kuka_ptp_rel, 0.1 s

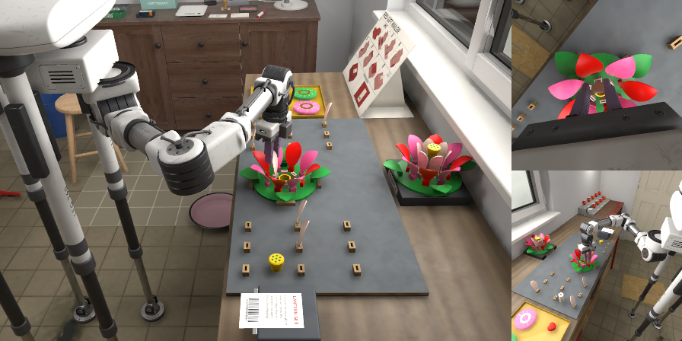R joints 57 93 -82 123 101 -94 -83, 625 41 92, -5 3 -100, 50 87 0, 25. Torso joints 533. Base. Camera 628 -945 733, -4 82 -57, 100 3 -3

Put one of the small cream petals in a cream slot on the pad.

PTP_REL {A1 0.02, A2 0.05, A3 0.08, A4 0.04, A5 0.01, A6 -0.02, A7 0.02}
GRIP(35.1)
